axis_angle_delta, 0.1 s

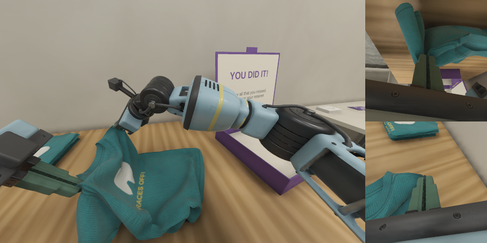R 641 119 179, 45 68 -58, 89 -26 38, 3. L 422 146 179, 8 -56 -83, 99 -5 12, 3. Base. Head -12 28. Camera 249 -19 381, 86 -18 -47, -21 -98 0

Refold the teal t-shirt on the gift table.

right position: -0.4 2.6 -2.8; rotation: -0.48 -0.23 0.85 1.1; gripper: 0.1
left position: -0.4 2.5 -2.7; rotation: 0.97 0.11 0.22 4.9; gripper: 0.0
base: 0.0 0.0 0.0
